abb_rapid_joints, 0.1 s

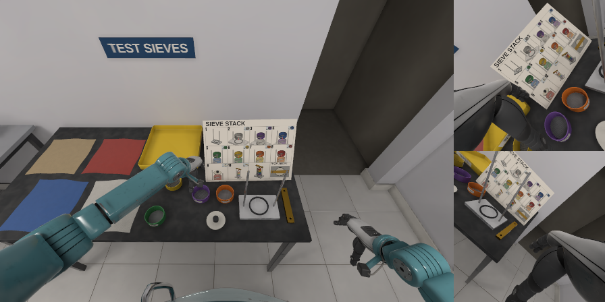R joints -32 37 4 114 24 -43 17, 291 -372 950, 0 0 -100, 100 0 0, 96, tips 15 -12 123, 21 106 124, 4 106 125. L joints 35 19 -53 74 19 -51 32, 524 118 958, 0 0 -100, -97 25 0, 96, tips 15 12 123, 21 -106 124, 4 -106 125. Torso joints 535. Base. Head 0 48. Camera 96 0 1591, 67 0 -74, 0 -100 0
T_ROB_R: MoveAbsJ [-32.0,37.3,4.2,114.3,23.8,-43.5,16.5], vmax, fine, tool0;
T_ROB_R: g_MoveTo 96.0;
T_ROB_R: Set_thumb [15.0,-12.0,123.1];
T_ROB_R: Set_index [21.2,105.6,124.3];
T_ROB_R: Set_middle [4.0,106.3,125.3];
T_ROB_L: MoveAbsJ [34.8,19.5,-52.7,74.1,19.1,-51.3,32.1], vmax, fine, tool0;
T_ROB_L: g_MoveTo 96.0;
T_ROB_L: Set_thumb [15.2,12.0,123.1];
T_ROB_L: Set_index [21.2,-105.6,124.2];
T_ROB_L: Set_middle [4.1,-106.2,125.3];
Set_torso [535.2];
Set_base [0.0,0.0,0.0];
Set_head [0.0,48.1];

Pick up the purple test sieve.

T_ROB_R: MoveAbsJ [-33.3,38.5,6.1,117.8,24.6,-45.8,17.6], vmax, fine, tool0;
T_ROB_L: MoveAbsJ [33.5,18.7,-49.7,75.2,18.1,-52.7,30.2], vmax, fine, tool0;
Set_torso [519.0];
